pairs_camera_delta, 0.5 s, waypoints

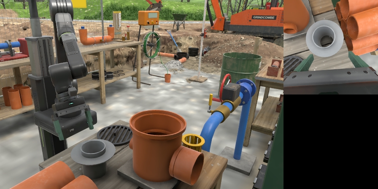R -245 139 854, 26 96 4, -75 23 -62, 110. Base. Camera 577, 1 -94 -35

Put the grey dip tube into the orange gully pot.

position x=+47 y=+38 z=-21 rotation rx=+0.2 ry=-2.6 rz=-0.8
